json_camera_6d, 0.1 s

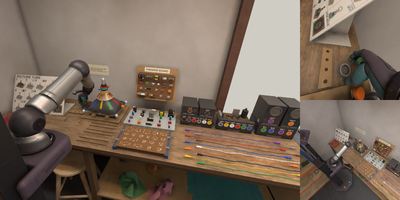R -556 40 1324, -3 89 46, -75 -33 57, 57, tips 15 11 124, 24 83 126, 6 83 125, -10 40 66, -21 39 59. Base. Camera 708, 3 -89 -46
{"arm": {"position": [-0.556, 0.040, 1.324], "rotation": [-0.659, 0.329, -0.677, -0.752, -0.326, 0.573], "gripper": 0.057, "thumb": [0.015, 0.011, 0.124], "index": [0.024, 0.083, 0.126], "middle": [0.006, 0.083, 0.125], "ring": [-0.010, 0.040, 0.066], "little": [-0.021, 0.039, 0.059]}, "base": [0.000, 0.000, 0.000]}

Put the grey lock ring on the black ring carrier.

{"arm": {"position": [-0.556, 0.055, 1.332], "rotation": [-0.659, 0.331, -0.675, -0.751, -0.331, 0.571], "gripper": 0.057, "thumb": [0.015, 0.011, 0.124], "index": [0.023, 0.083, 0.125], "middle": [0.006, 0.083, 0.125], "ring": [-0.010, 0.040, 0.065], "little": [-0.021, 0.039, 0.059]}, "base": [0.000, 0.000, 0.000]}
